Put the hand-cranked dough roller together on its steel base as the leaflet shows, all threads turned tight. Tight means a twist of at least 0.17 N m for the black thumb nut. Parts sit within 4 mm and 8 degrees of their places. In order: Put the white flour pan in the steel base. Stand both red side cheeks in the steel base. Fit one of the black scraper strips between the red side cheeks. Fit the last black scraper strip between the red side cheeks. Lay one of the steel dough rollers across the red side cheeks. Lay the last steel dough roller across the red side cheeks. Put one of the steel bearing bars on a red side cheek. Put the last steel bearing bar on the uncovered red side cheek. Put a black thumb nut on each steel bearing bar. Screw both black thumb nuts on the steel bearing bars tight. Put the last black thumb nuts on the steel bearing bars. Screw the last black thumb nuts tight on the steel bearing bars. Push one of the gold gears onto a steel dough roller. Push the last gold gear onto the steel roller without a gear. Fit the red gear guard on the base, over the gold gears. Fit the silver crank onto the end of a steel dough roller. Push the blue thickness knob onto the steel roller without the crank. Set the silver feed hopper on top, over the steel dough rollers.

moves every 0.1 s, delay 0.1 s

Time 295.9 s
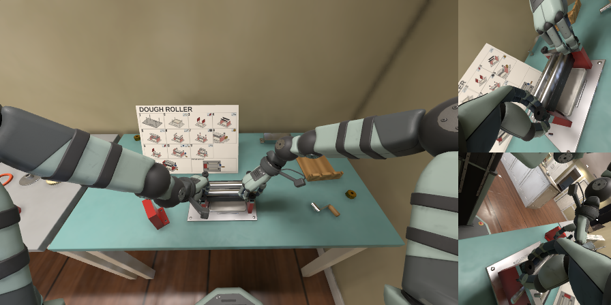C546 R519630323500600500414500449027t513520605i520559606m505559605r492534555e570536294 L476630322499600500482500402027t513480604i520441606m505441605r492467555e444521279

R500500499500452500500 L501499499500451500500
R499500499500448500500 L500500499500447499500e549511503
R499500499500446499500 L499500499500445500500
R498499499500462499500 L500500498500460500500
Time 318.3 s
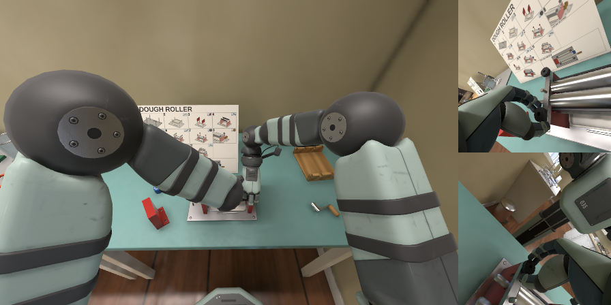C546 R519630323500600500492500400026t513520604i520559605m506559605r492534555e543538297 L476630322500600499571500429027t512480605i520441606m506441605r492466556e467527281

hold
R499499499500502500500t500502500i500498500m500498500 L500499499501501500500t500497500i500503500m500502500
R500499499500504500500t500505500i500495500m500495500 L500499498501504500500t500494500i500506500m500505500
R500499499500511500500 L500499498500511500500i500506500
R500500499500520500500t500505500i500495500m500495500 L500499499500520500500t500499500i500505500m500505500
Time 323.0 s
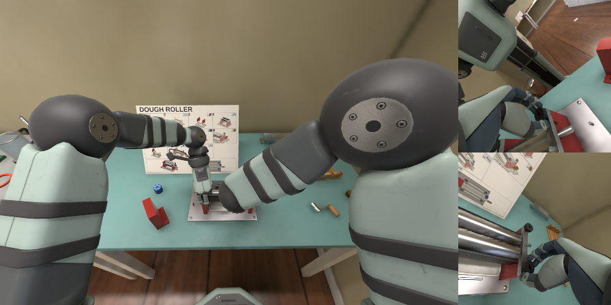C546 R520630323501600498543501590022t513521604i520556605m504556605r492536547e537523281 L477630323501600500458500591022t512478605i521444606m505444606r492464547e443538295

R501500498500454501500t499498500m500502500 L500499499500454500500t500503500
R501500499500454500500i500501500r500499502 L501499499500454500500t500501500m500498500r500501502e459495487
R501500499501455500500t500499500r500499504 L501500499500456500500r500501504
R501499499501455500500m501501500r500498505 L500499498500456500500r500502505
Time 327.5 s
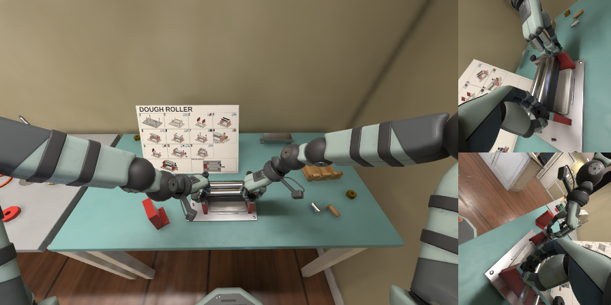C546 R519631323501600499401501513016t512525604i520554605m505553605r492534551e582534286 L476631322498600500429499429015t512474604i520444605m506448605r492466551e420528280

R500499498500557500500t504528488i498485495m500488495r500500498 L501499497500557499500t504474489i498515495m499512495r500500498
R500498498500554500500t505530486i497483494m500486494r500501498 L501499497500555499500t505471486i497516494m499513494r500499498
R500498499500550500500t506531485m500485493e465483499 L501499498500550500500t505469485i497518493m500514493
R500499498501547500500r500501499e453484502 L500499497500542500500r500499499
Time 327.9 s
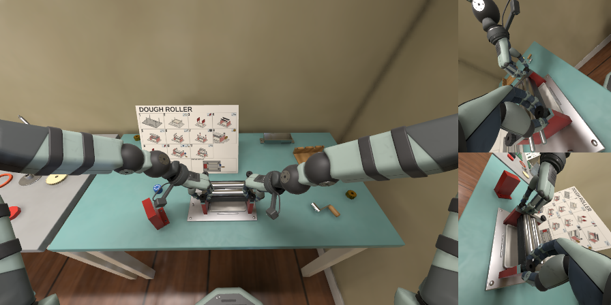C546 R519631322501600498438502578016t511525604i521554605m506554605r492535548e575527283 L476631323500600501400500498015t513474604i520444605m505448605r492466548e418534284

R500498498501545500500i496483493r500501499 L500499497500525500500r500499499
R499498498500544499500e431487498
R499498499500535499500t505524491i497486495m498488495r500501499
R500498499501519500500t504521492i498486495m498489495
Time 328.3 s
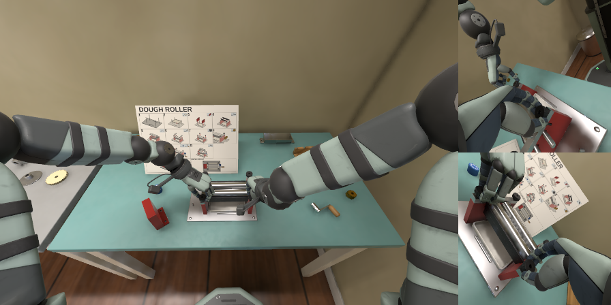C546 R520631322501600498492502600016t512525604i520554606m506554605r492536547e551522282 L477631323501600501402501520015t513473604i520444605m506448605r492465547e421535286

Ri498487495
Rt505525490i497486495m500488495
Rt506529487i497484494m500487494
Rt506532485i497483493m500486493
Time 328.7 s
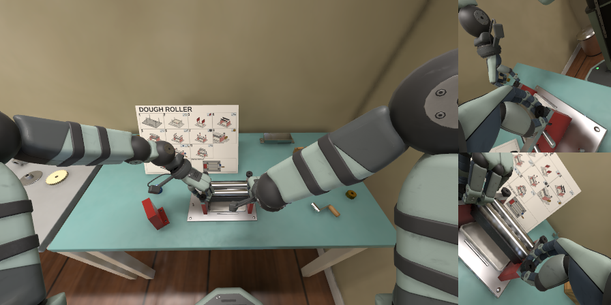C546 R519631322500600499497501600016t512524604i520554605m505553605r492536547e549521282 L477631323501600501402501520015t513473604i520444605m506448605r492465547e420535286

hold
R500498498500509500500t506531485 L500499496499509501500
R500498498500525500500 L500499497500525500500
R499498498500528500500 L499499497500528500500
R499498498500516500500 L499499497500516500500
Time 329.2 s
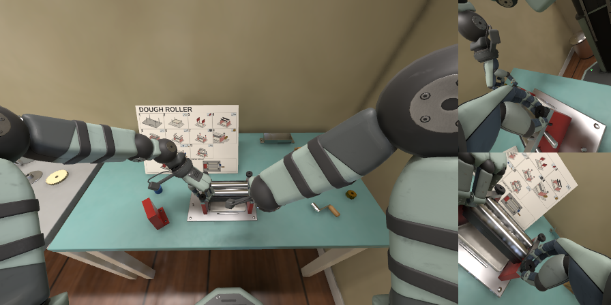C546 R519631322500600499518501598016t512525604i520554605m505553605r492536547e539522280 L477631323502600501409502540015t514473604i520444605m506448605r492465547e425537289

R500498498500505500500
hold
hold
R500498498500517499500 L499499497500516501500
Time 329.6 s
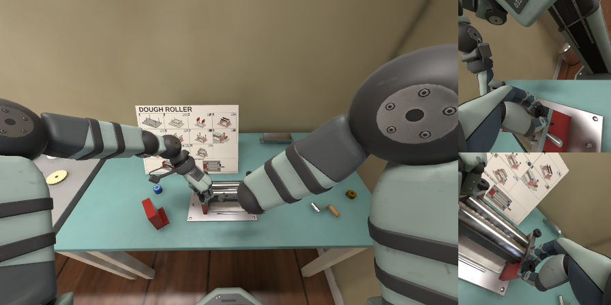C546 R519631322500600499526501596016t511525604i520554605m505554605r492536547e538522280 L477631323503600501412502548015t514473604i520443605m506448605r492465547e426537290

R500498498500531500500 L500499497500530501500
R499498498500525500500 L499499497500525501500
R500498498 Lt502471486m498514493r499499499
hold
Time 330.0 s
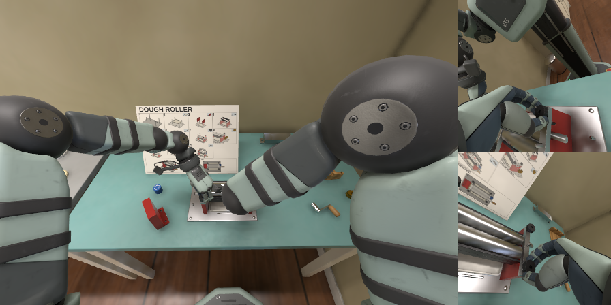C546 R519630322500600498553501585016t510525604i520553605m505554605r492536547e531524279 L477631323503600501430502572015t516473604i520443605m506449605r492465547e433538293

Rt510531485i497483493m499485493
Lt500471486i498520493m500512494
hold
hold
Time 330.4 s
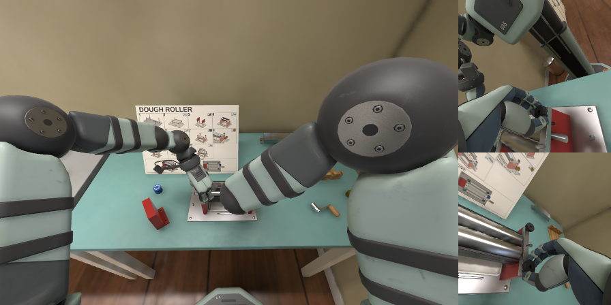C546 R519630322500600498553501584016t511525604i521554605m504553605r492536547e531524279 L477631323503600501430502572015t515473604i520443605m503450605r491464546e433538293

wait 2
R499497499
hold
Rt509531485i496481493m500487494
Lt499471486
hold
R499497499500507500500 L499499497500509501500
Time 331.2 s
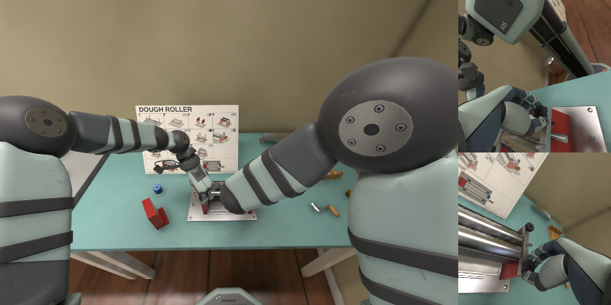C546 R519630322500600498553501585016t511525604i519555606m504552605r492536547e531524279 L477631323503600500430502572014t514473604i520443605m503450605r491464546e433538293

R498497499500519500500e498510511 L500499497500524501500
R498498499501521500500 L500499496500527502500
L500499497499517502500
R498497498500504500500
